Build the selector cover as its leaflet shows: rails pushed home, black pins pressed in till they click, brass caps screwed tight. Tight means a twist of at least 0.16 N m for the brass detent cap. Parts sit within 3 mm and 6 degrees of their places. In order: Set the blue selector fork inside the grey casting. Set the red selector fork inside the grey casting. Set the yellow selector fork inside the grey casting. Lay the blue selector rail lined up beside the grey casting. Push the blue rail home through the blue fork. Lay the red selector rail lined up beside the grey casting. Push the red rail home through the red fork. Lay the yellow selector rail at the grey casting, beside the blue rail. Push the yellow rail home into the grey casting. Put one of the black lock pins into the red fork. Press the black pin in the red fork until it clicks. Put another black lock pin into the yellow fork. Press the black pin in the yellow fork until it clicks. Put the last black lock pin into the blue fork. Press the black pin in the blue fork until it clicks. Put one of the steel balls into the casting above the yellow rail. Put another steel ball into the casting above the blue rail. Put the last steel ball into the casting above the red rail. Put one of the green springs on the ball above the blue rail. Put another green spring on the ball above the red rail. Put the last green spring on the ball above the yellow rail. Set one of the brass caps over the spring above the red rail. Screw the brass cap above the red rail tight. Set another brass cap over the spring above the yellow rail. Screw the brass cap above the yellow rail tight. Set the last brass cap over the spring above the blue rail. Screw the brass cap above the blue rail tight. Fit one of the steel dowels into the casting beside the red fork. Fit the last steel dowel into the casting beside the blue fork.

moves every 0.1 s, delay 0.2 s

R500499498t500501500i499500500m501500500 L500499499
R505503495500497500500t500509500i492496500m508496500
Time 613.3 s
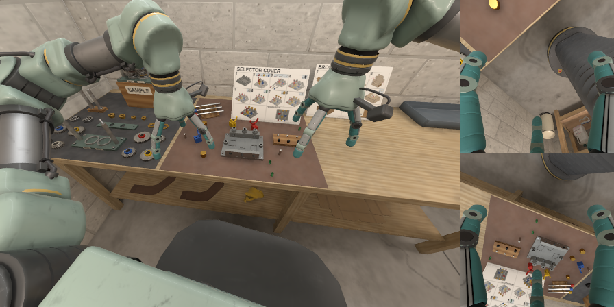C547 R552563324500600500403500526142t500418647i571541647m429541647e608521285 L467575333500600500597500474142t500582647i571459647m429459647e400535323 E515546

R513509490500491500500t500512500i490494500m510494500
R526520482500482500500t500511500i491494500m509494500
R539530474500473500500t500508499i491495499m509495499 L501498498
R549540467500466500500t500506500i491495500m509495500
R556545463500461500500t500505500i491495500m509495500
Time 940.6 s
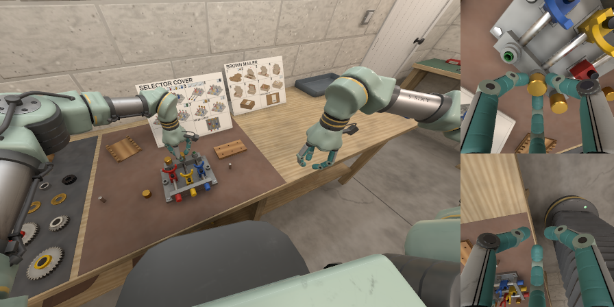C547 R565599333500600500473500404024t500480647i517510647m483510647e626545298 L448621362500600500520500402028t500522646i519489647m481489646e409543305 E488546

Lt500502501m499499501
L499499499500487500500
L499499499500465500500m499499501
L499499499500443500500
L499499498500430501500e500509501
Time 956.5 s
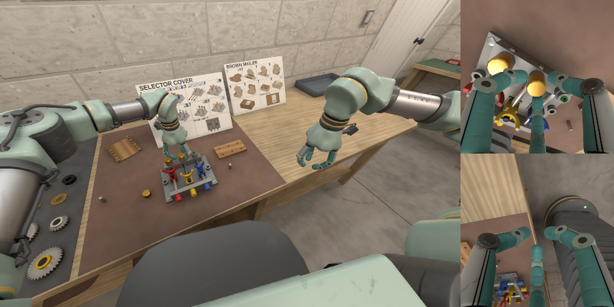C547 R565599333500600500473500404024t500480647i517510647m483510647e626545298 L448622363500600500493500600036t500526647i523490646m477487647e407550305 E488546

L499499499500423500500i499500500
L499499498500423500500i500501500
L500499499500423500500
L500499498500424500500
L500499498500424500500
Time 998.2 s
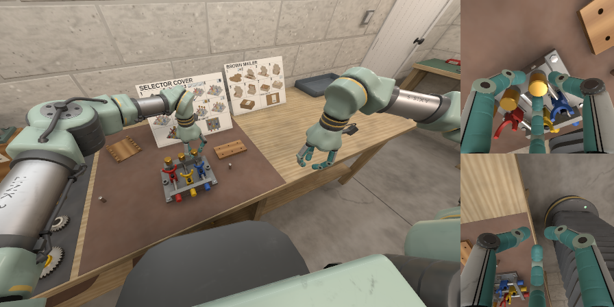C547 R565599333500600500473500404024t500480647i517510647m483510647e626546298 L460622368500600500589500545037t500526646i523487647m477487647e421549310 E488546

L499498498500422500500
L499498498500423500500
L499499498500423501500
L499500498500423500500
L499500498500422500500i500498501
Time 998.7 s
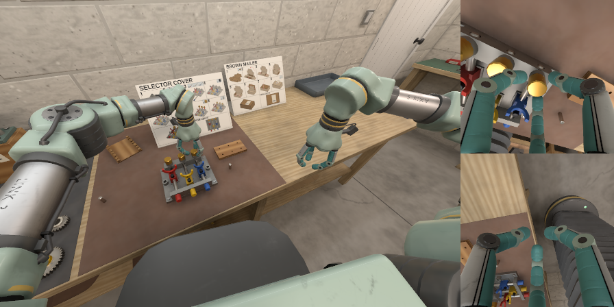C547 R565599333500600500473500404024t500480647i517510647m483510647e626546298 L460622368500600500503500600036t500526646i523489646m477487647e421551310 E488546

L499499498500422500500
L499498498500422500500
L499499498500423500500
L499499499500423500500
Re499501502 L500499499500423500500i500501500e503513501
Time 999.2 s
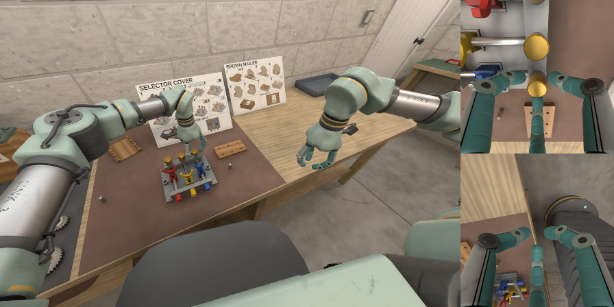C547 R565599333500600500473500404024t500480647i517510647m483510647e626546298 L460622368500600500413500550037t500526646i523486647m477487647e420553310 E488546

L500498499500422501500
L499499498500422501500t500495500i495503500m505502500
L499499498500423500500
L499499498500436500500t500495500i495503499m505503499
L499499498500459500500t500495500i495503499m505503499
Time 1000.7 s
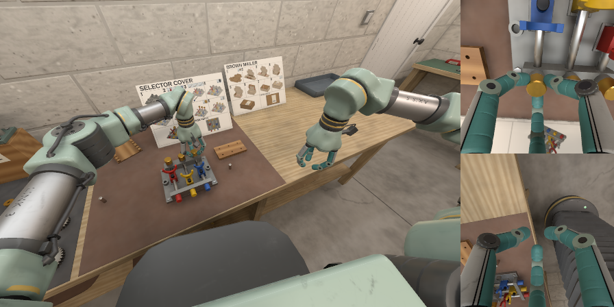C547 R565599333500600500473500404024t500480647i517510647m483510647e626546298 L460623368500600500447500415023t500519646i518491646m483491646e420560310 E488546

L499498499500575500500
L499498498500578500500i478513487m523510487
L499498498500578499500t500483492i476514486m524510486
L499498498500579500500t500481490i474515483m527512483
L499498498500578499500t500478488i471517480m530514480
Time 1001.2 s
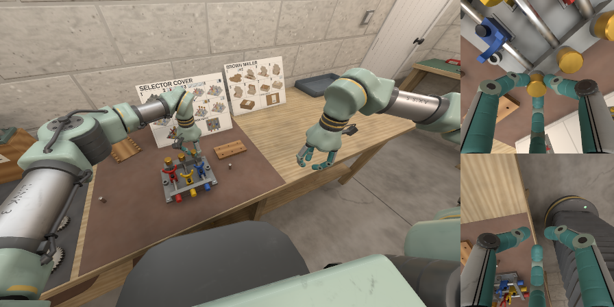C547 R565599333500600500473500404024t500480647i517510647m483510647e626546298 L460623368500600500402500480023t500519646i517490646m483492646e420556310 E488546

L499498498500579500500t500477487i470517478m531515478
L499498498500578500500i470517479
L499498498500579500500
L499498498500576500500
L499497498500563500500
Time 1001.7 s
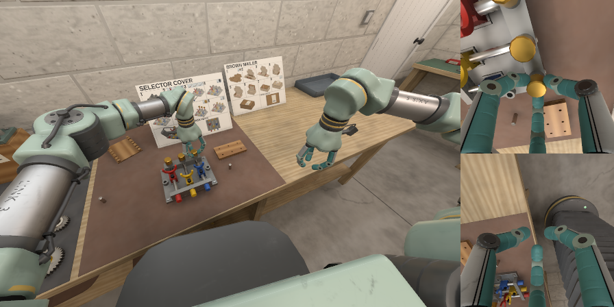C547 R565599333500600500473500404024t500480647i517510647m483510647e626546298 L460623368500600500446500584022t500518645i517490646m483491646e420553310 E488546

L498497497500548500500
L498497497500536499500m532514479
L498498498500530499500
L498498498500529500500
L498497498500528500500
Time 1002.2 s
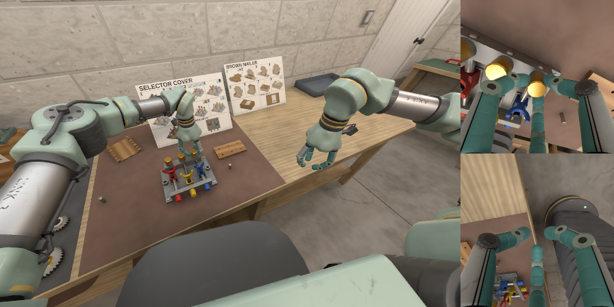C547 R565599333500600500473500404024t500480647i517510647m483510647e626546298 L460623368500600500516500599022t500518646i517490646m483492646e421551310 E488546

L498497498500528500500
L498497498500528500500
L498497498501528500500i471518479m532513478
L498497498501528500500
L498497498500528500500
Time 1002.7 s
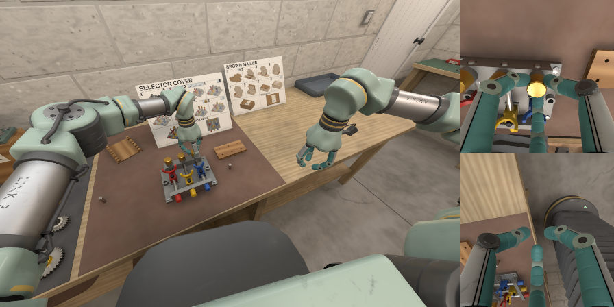C547 R565599333500600500473500404024t500480647i517510647m483510647e626546298 L460623368500600499556501583022t500518646i517490646m483491646e421550310 E488546

L497497498500528500500
L498497498500528500500
L497497498500527500500
L497497498500527500500
L498497498500528500500
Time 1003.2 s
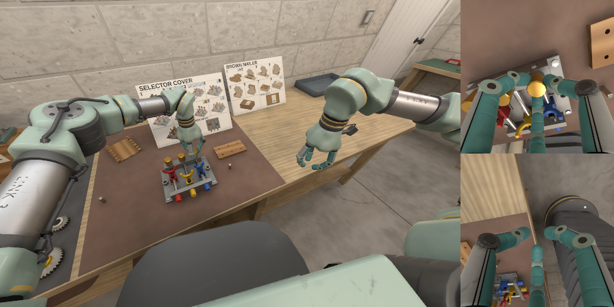C547 R565599333500600500473500404024t500480647i517510647m483510647e626546298 L460623368500600500581500558022t500518646i518491646m483491646e421549310 E488546

L498497498500528500500
L498497498500527500500
L498497498500522500500
L498497498501517500500m533511478
L498497498501513500500
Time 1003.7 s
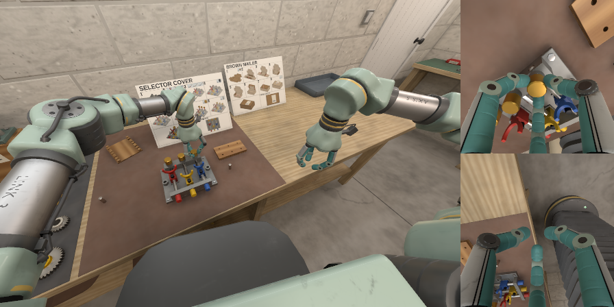C547 R565599333500600500473500404024t500480647i517510647m483510647e626546298 L460623368500600499598500520022t500518646i516488646m482493646e422548310 E488546

L497497498500511500500i474523479m534508478
L497497498500510500500
L497497499500509500500
L497497499500509500500i475525479m535506479
L497497499500509500500
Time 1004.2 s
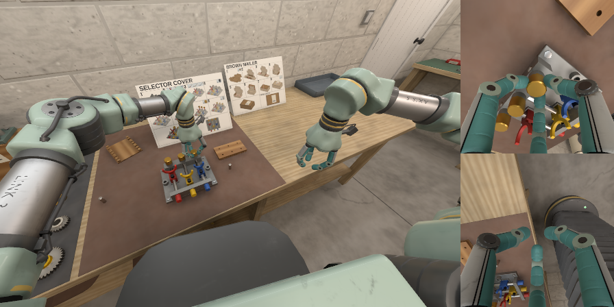C547 R565599333500600500473500404024t500480647i517510647m483510647e626546298 L460623368500600500600500502022t500518645i515487646m482494645e422548310 E488546

L497497499500509500500i475526479m535504479
L498497499501510500500
L499499498500499500500i476527479m535503479
hold
Lt499478488i476528479m536503479
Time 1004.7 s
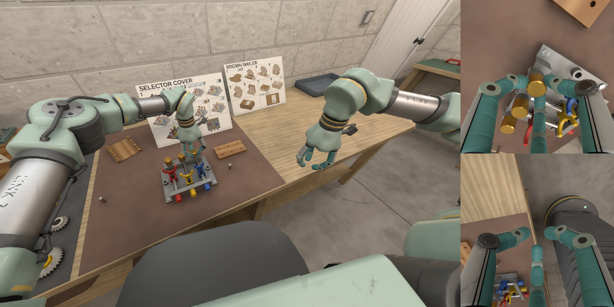C547 R565599333500600500473500404024t500480647i517510647m483510647e626546298 L460623368500600500600500490022t500518645i515487646m482495645e422548310 E488546

hold
Lt499478488i476528478m535503479
Lt499483492i481520486m523507487
Lt500494497i495505497m497511500
Lt500500499i501495501m478504510
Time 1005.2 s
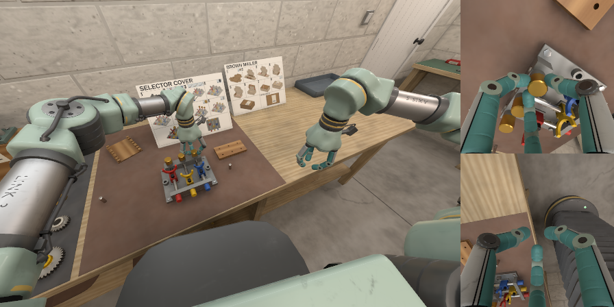C547 R565599333500600500473500404024t500480647i517510647m483510647e626546298 L460623368500600500600500495022t500520646i516490646m496482642e422548311 E488546

Lt500501499i503494501m477503510
Lt500501500i504494501m477502509
Lt500502499i505495500m483503504
Lt500504500i505498500m488501501
L500499499m491501501
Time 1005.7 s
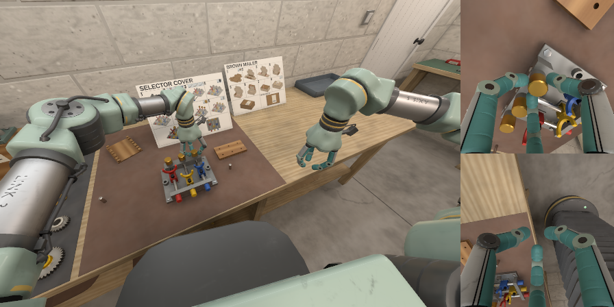C547 R565599333500600500473500404024t500480647i517510647m483510647e626546298 L460623368500600499600500495027t500523646i518488646m488484645e422548310 E488546

L499496499t500502501m495501501
L499487499i501501500
L497475497t500496500i497503500m504502500
L489466492t500495500
L477465485t500495500i496503500m504502500
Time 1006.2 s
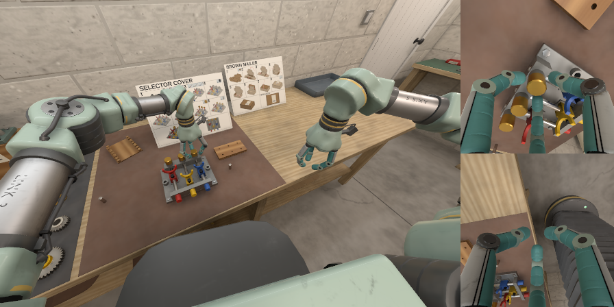C547 R565599333500600500473500404024t500480647i517510647m483510647e626546298 L460622368500600499600500495038t500527647i523486646m476487647e422547310 E488546

L460477474t500496500i496502500m504502500
L445491466t500494498i492505497m508505497
L436502460t500499500i499501500m502501500
L433506458t500493497i491505496m509505496
L433507458t500502501i502499501m498499501
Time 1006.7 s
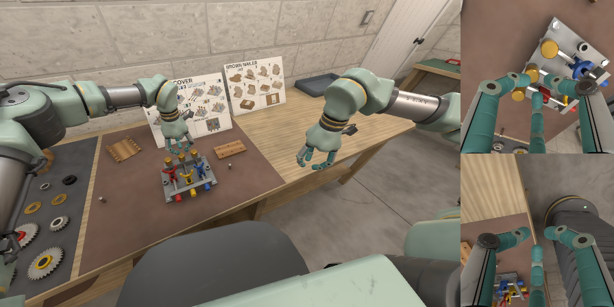C547 R565599333500600500473500404024t500480647i517510647m483510647e626546298 L447613360500600500600500495020t500518646i515491645m484491645e410539305 E488546

L433507457
L434507457500500500500
L433507458
L433508458i501499501m499499501
L433508458
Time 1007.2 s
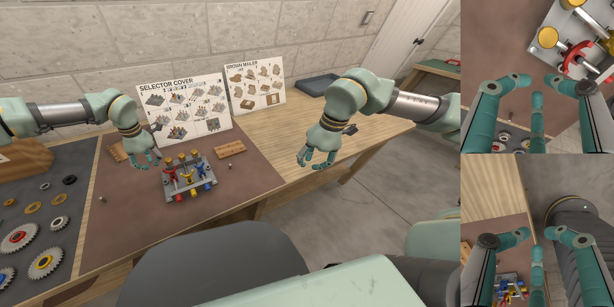C547 R565599333500600500473500404024t500480647i517510647m483510647e626546298 L421616344500600500600500495022t500520646i516491646m483491646e385539289 E488546

L433508457
L434507458
L437507459
L443508464
L458513472
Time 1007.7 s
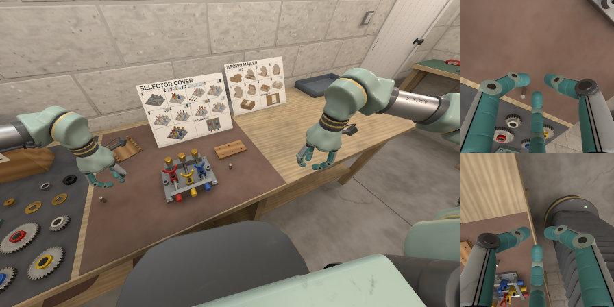C547 R565599333500600500473500404024t500480647i517510647m483510647e627546298 L394619328500600500600500495024t500520646i517490647m483490647e368541267 E488546

L474515483
L488513491
hold
hold
L500499499
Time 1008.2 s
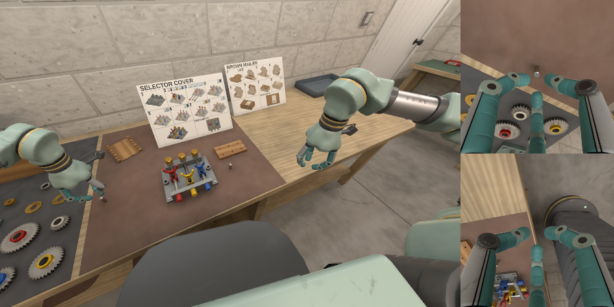C547 R565599333500600500473500404024t500480647i517510647m483510647e627546298 L380625319500600500600500495024t500520646i517490647m483490647e361544254 E488546

hold
hold
L500505499
L501514500
L501521500
L500522500501499500500
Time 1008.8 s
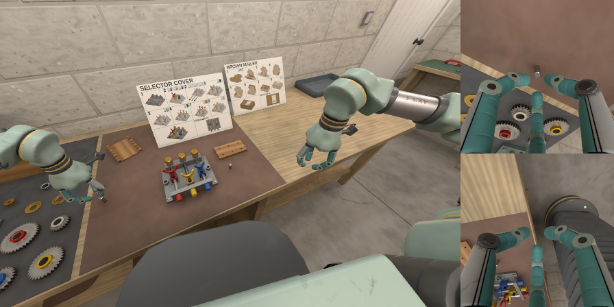C547 R565599333500600500473500404024t500480647i517510647m483510647e626546298 L380626319500600500600500495024t500520646i517490647m483490647e361545254 E488546

L500517499
hold
hold
Li499501500m501501500
L500499499t500495500i495503500m504503500
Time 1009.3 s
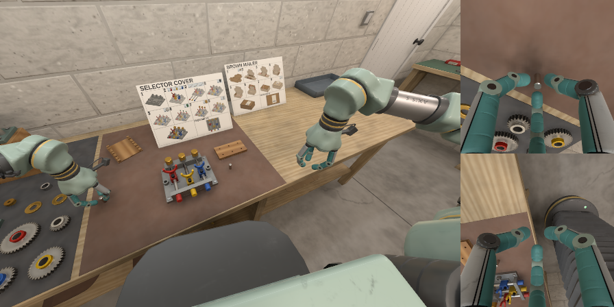C547 R565599333500600500473500404024t500480647i517510647m483510647e627546298 L380633319500600500600500495024t500520646i517490647m483490647e361549255 E488546

Lm505503500
Lt500495500i495503500m505503500
Lt500495500i495503500m505503500
Lt500495500i495503500m505503500
Lt500495500i495503500m505503500
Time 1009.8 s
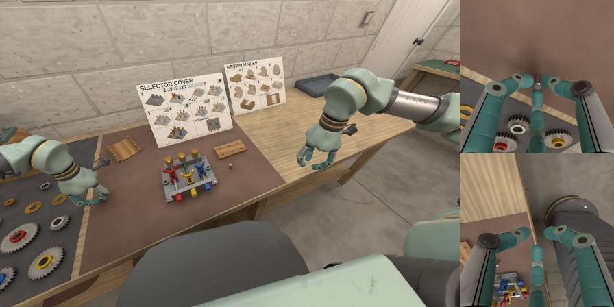C547 R565599333500600500473500404024t500480647i517510647m483510647e627546298 L380633319500600500600500495013t500515646i512493647m487493647e361549255 E488546

Lt500498498i496503497m504502497
Lt500494496i490506494m509505494
Lt500490494i486508490m514508490
hold
Lt500490495m513507492
